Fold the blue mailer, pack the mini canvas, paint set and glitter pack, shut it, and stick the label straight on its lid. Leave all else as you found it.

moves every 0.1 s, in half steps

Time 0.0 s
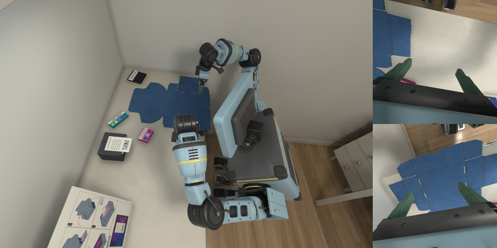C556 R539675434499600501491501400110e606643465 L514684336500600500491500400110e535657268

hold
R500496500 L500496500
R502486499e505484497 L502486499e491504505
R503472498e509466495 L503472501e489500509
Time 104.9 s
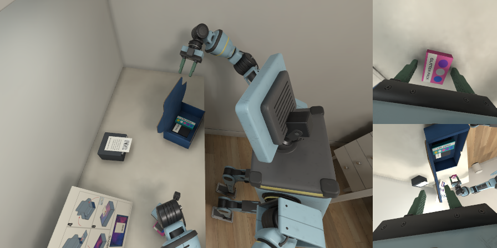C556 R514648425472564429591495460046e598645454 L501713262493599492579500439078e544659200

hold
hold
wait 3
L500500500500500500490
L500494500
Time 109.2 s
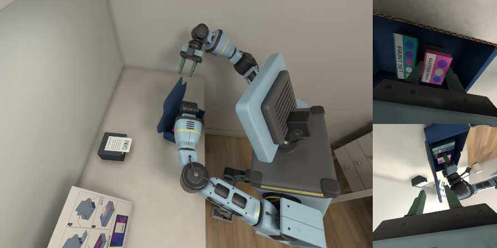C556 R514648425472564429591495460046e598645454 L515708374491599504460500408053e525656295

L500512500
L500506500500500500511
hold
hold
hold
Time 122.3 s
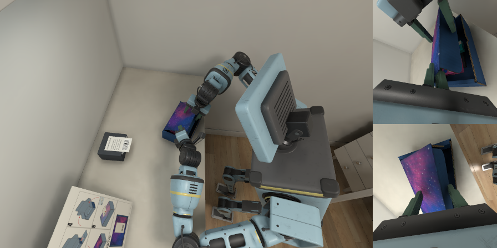C556 R526685387475596511588527462062e584638443 L513684366482539590542586471006e522678241

R499526503506500516500 L514522496509502525500
R498522501505500511500 L511520498507502522500
L507514500
R502502499501500504509
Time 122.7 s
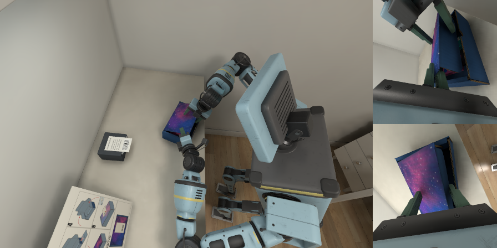C556 R526689387468594514586535463067e585639444 L515687365477530592529593477006e525686239

R526488488498500501500
R551480478499500498500
R543488481
R521504491
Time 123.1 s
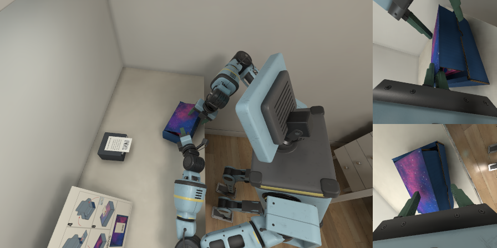C556 R534686383468594514586535463076e586637444 L516687365478530593529593477006e525685239

R506508498
hold
hold
hold
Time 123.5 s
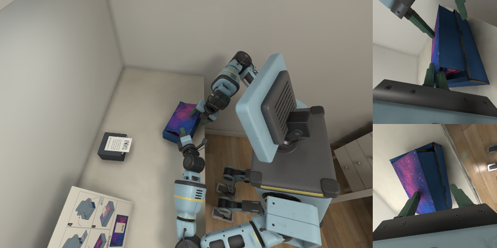C556 R535687383468594514586535463076e586638445 L516687365478530593529593477006e525686239

L499504498506502498522
L500506493511506495526
L498502472510514493500e506474455
L496496457508522494500e500432438
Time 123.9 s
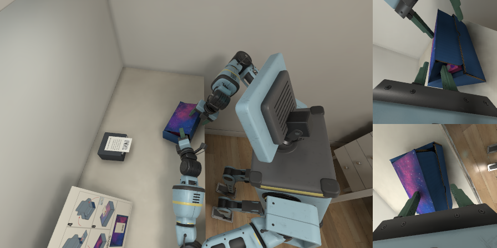C556 R535687383468594514586535463076e586638445 L516688362486525596531593480032e526685234

L494494458507518496500e500426445
L493496471505512497500e500440467
L501496483503510498500e496440483
L507500488502512499500e491414494
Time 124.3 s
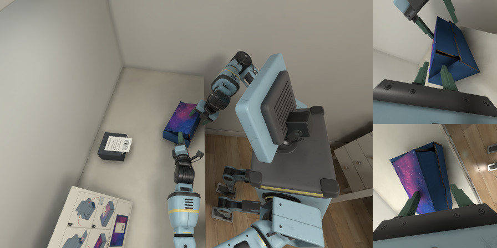C556 R535687383468594514586535463076e586638445 L515687356496522598531593481032e526671226

L501500483502508499500e490386499
L486496478502502499500e498382504
Re502496499 L487496480503504498500e499396513
R500502500499500498497 L493500478502506499500e505410518
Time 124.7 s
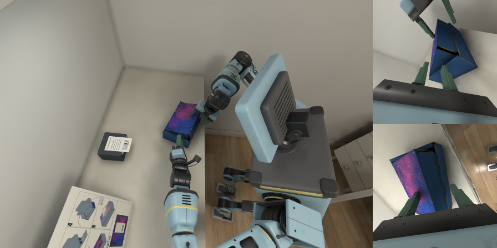C556 R535687383468594514586535463074e586638444 L513686352500519598531593482032e525648227

R500504500 L482484459503512498500
R500512500498500497500 L466470438505516497500e524420496
R502522499497500492500 L473474448502516496500e520456487
R503532498494500487496 L489492476e507490493
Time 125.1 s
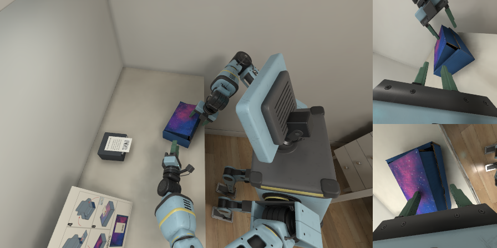C556 R535690383472595513587531462070e586638445 L508681341509517598531593481032e529633226

R503532498493500486500 Le500500500
R504532499493500483500
R504528499493500483500
R502524499493502486500
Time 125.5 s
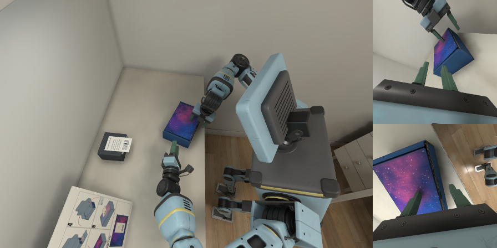C556 R536696383483598507590519461070e584642445 L508682341510517598531593481032e529633226

R500516500496500491500
hold
R500488500498500494500
R500468500495500489500
